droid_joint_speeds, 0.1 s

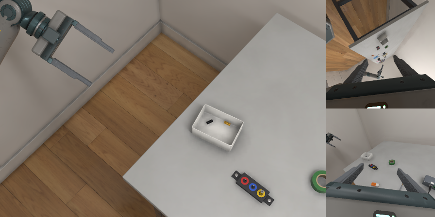R joints -13 53 61 109 -74 90 -13, 438 -566 238, 71 54 -45, 43 -84 -34, 128. L joints 46 39 -16 99 -73 88 -70, 608 184 236, 6 -90 -44, 89 -15 42, 97. Torso joints 643. Camera 210 -312 1147, 37 27 -89, 52 -85 -5

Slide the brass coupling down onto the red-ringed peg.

[0.00, 0.00, 0.00, 0.00, 0.00, 0.00, 0.00, 0.00, 0.38, -0.22, -0.43, 0.00, -0.44, 0.14, -0.15, 0.36, 0.000]
